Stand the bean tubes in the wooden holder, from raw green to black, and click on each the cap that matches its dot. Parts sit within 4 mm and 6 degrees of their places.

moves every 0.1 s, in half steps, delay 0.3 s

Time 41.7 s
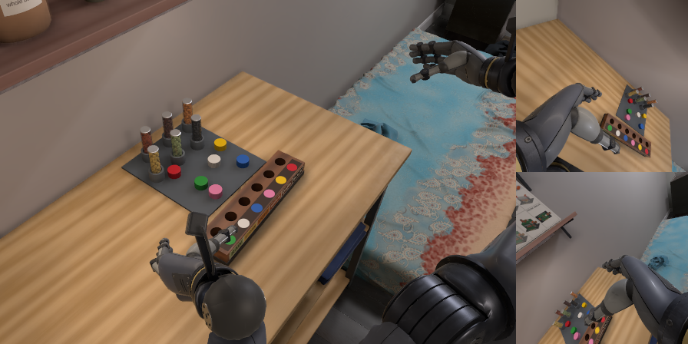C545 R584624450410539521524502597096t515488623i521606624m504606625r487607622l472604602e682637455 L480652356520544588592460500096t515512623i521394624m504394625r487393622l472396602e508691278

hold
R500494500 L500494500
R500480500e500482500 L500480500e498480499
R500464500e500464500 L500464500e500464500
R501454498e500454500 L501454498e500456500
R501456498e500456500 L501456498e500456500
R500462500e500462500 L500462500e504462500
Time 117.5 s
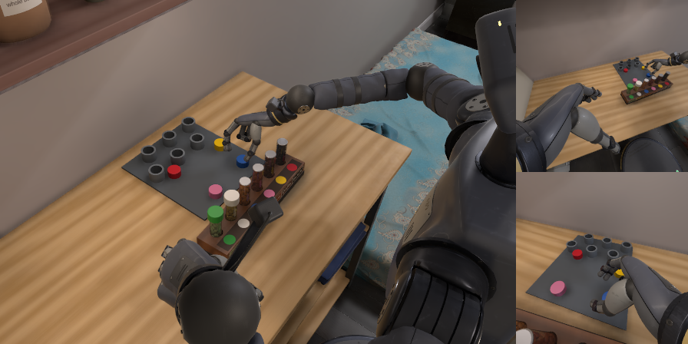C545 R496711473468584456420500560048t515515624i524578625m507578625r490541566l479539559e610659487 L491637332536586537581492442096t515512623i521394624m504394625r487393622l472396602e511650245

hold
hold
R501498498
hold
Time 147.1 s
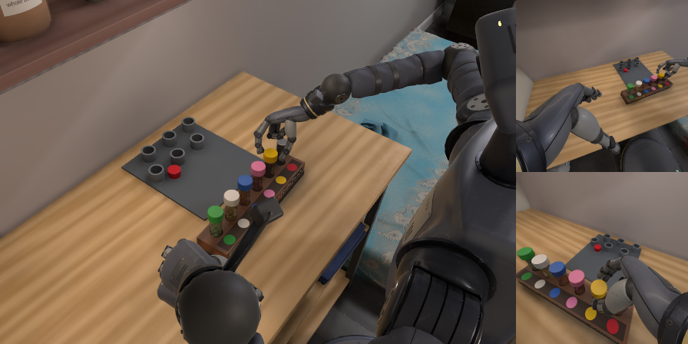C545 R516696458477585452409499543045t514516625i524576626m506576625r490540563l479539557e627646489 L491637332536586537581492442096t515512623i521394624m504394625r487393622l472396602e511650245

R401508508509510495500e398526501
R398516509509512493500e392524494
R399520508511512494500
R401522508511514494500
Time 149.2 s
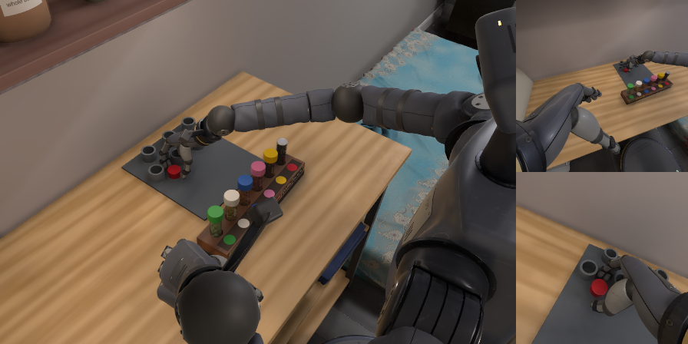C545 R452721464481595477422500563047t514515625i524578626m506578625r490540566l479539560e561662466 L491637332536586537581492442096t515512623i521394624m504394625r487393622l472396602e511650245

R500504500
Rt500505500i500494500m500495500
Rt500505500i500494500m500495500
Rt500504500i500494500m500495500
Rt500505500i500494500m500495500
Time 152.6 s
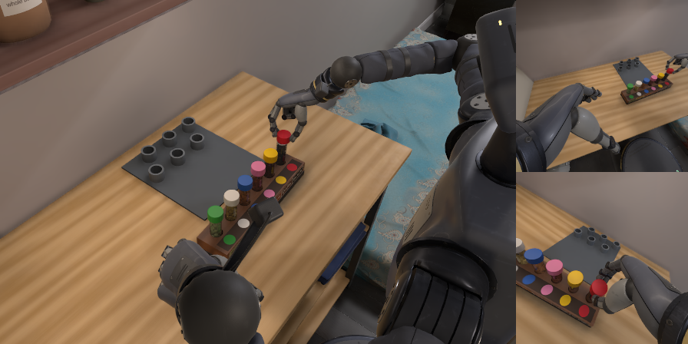C545 R524691469486595473411500547029t515524624i524568626m507568625r490542556l478542551e631640489 L491637332536586537581492442096t515512623i521394624m504394625r487393622l472396602e511650245

R500512500
R502514501
hold
hold
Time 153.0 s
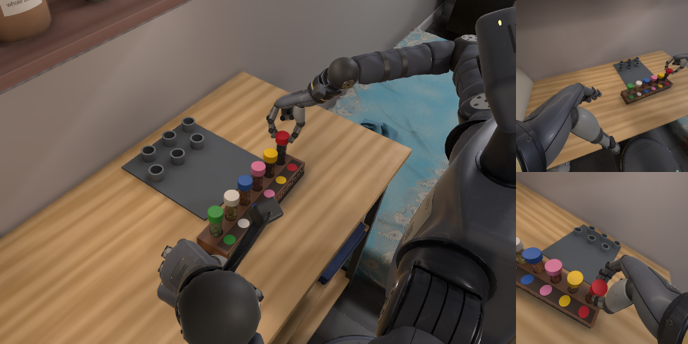C545 R523692469487596474411501547029t515524624i524568626m507568625r490542556l478542551e630641489 L491637332536586537581492442096t515512623i521394624m504394625r487393622l472396602e511650245

R500500500
hold
Rt501507499i500496499m500497499
R500508500t500502500i500498500m500499500
R500514500t500499500i500501500m500501500
R500512500t500498500i500502500m500502500
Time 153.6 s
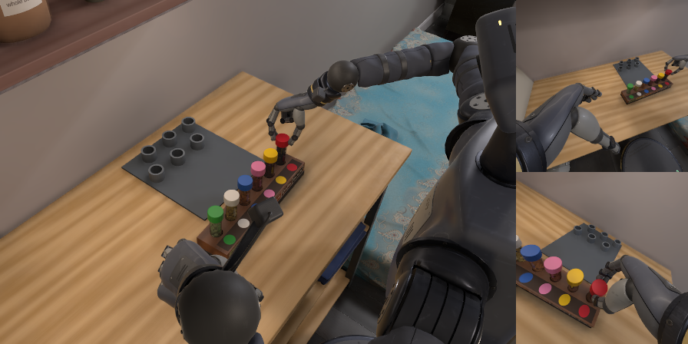C545 R523695470487596474412501547029t515524624i524568626m507568625r490542556l478542551e630641489 L491637332536586537581492442096t515512623i521394624m504394625r487393622l472396602e511650245

Rt500497500i500504500m500504500
Rt500496500i500505500m500505500
Rt500489500i500512500m500512500r500500503l500499501
R500494500t500489500i500512500m500512500r500499504l501498506
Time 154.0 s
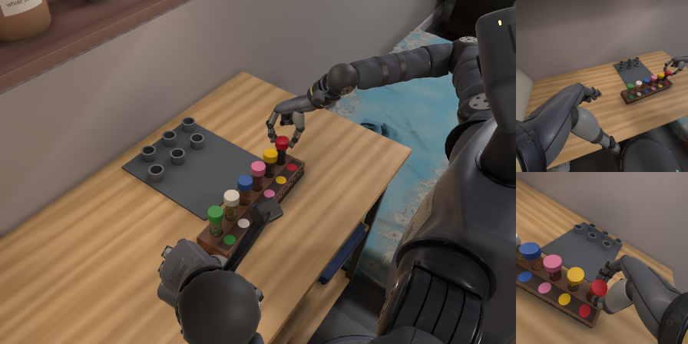C545 R523697469487596474411501546033t515522624i524570626m507569625r490542556l478542551e630642489 L491637332536586537581492442096t515512623i521394624m504394625r487393622l472396602e511650245

R503486499r500500505l500499504
R513472490r500500504l500499502
R524462480r500500503l500500502
R533474473
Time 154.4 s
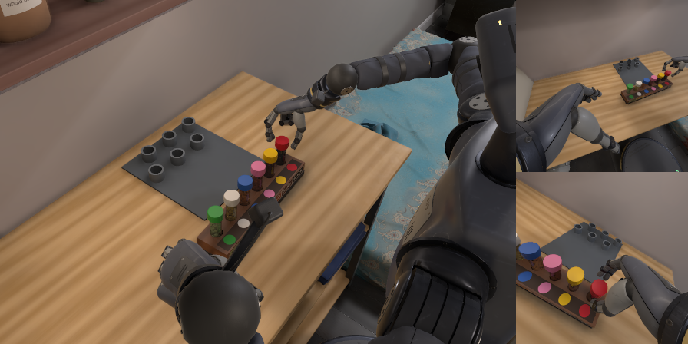C545 R523696469487596474411501547054t515512625i524581626m507581626r490542559l478540553e630642489 L491637332536586537581492442096t515512623i521394624m504394625r487393622l472396602e511650245

R536496472r500500502
R523512481500500500500l500500502
R509520493r500499501
R503536499r500499501
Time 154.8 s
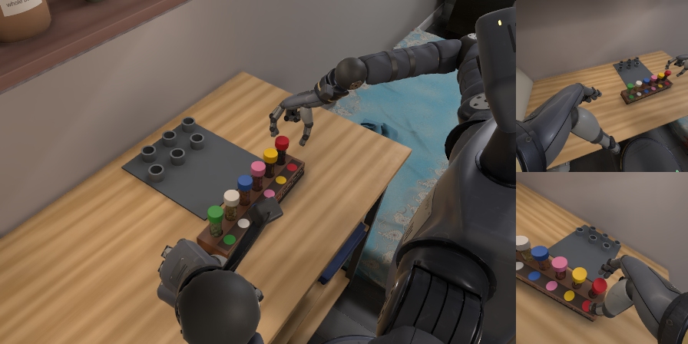C545 R528690466487596474412500547060t515509624i524584626m507584626r490542563l478540557e634639488 L491637332536586537581492442096t515512623i521394624m504394625r487393622l472396602e511650245

R503552499l501500501
R503550497m499502502r500499501
R504544500m498504505
hold
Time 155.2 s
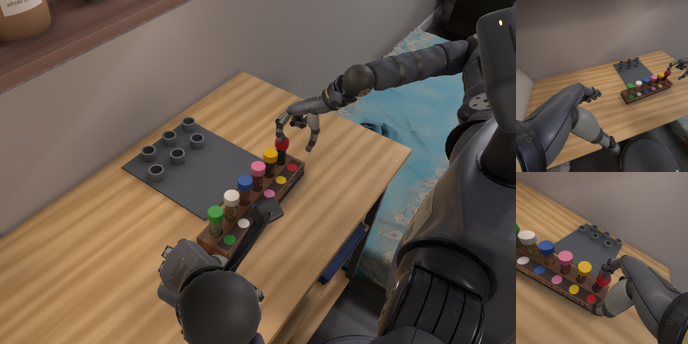C545 R530693464485596475412498547060t515509624i524584626m507583623r490541565l478540559e637639487 L491637331536586537581492442096t515512623i521394624m504394625r487393622l472396602e511650245

hold
R507504499t500504500i500498499m498500506
R501474503t500505500i500497499m498498505
R470478524t500505500i500496500e472498510
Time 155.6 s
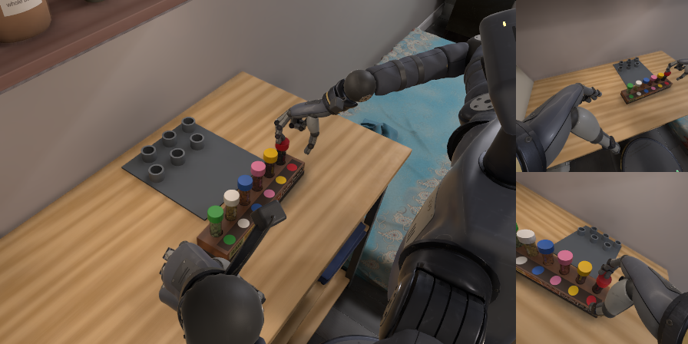C545 R530694464482596477412494546059t515509624i524584626m508581620r490540566l479540560e637639487 L491637331536585538581492442096t515512623i521394624m504394625r487393622l472396602e512651245

R447496543t500504500i500495500m500495500e453506513
R461524531t500504500i500495500m500495500
R487540510t500504500i500495500m500495500
R502530501t500504500i500495500m500494500
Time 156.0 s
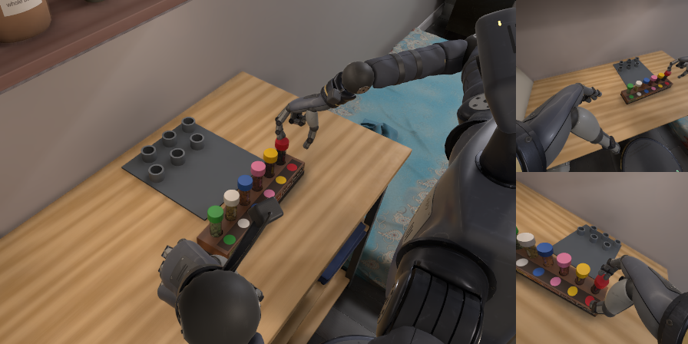C545 R528691466486596475412499547052t515513625i524581625m506579626r490540566l479540560e635639488 L491637332536586537581492442096t515512623i521394624m504394625r487393622l472396602e511651245

Rt500504500i500495500m500494500
Rt500504500i500495500m500494500
Rt500504500i500495500m500494500
Rt500505500i500495500m500494500
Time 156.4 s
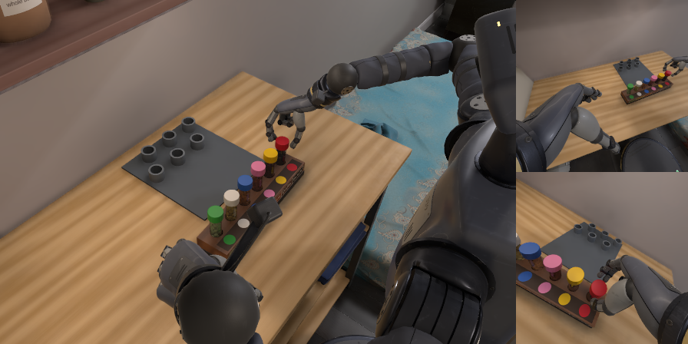C545 R523697470487596474411501547041t515518625i524575625m506573626r490540566l479540560e630641489 L491637332536586537581492442096t515512623i521394624m504394625r487393622l472396602e511650245

Rt500502500i500495500m500499500
R500490500t500500499i500497500m500500499
R500482500t500506499i499499500m500496499
Rt501512498i499497499m500494498r500500497l500500497
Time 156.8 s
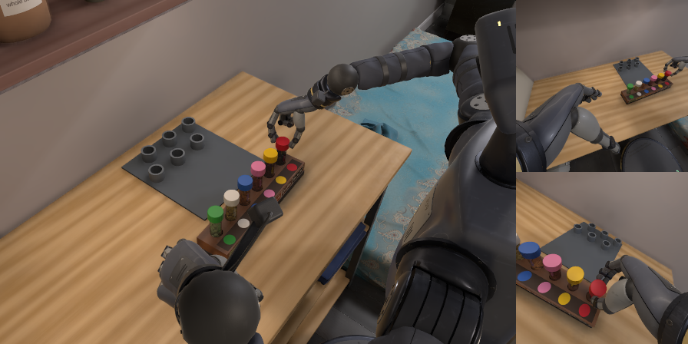C545 R523697470487596474412500547031t515521625i524569625m506566626r490540566l479540560e630641489 L491637332536586537581492442096t515512623i521394624m504394625r487393622l472396602e511650245

R501494498t501510499
Rt501509498r500500497
Rt501509498i499496499r500500497l501501498
R500502500t500507499i500497499m500496499r500500498l501500498
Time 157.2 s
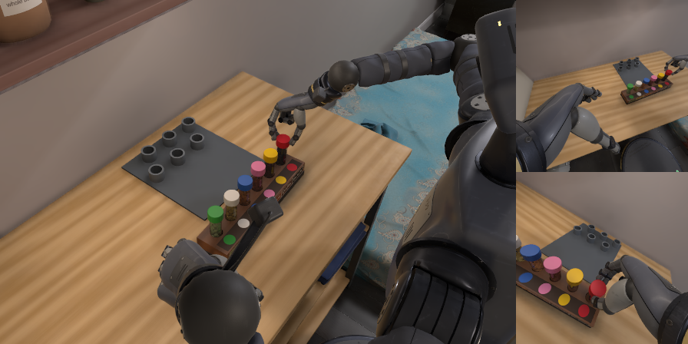C545 R523694470487596474412500547030t515522624i524568626m506566626r490540565l479540559e630640489 L491637332536586537581492442096t515512623i521394624m504394625r487393622l472396602e511650245

R500510500t500502500i500499500m500499500r500500501l500499500
R500518500t500499500i500501500m500501500l500500501
R500514500t500498500i500502500m500502500l500500501
Rt500497500i500504500m500503500l500500501
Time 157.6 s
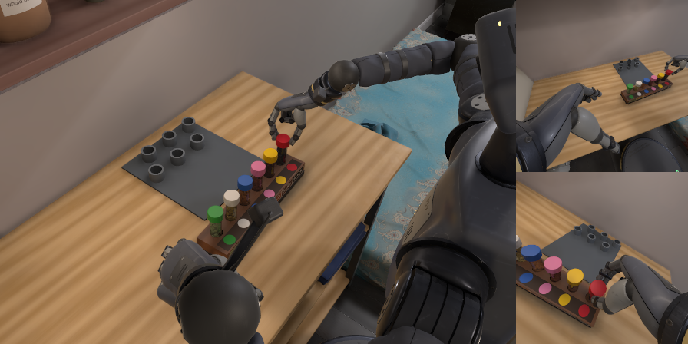C545 R524694470487596474412500547029t515522624i524568625m506565626r490540561l479540555e630640489 L491637332536586537581492442096t515512623i521394624m504394625r487393622l472396602e511650245

Rt500496500i500505500m500504500
R500494500t500494500i500508500m500510500r500500502l500500502
R502474501t500497500
R505450504r500500502
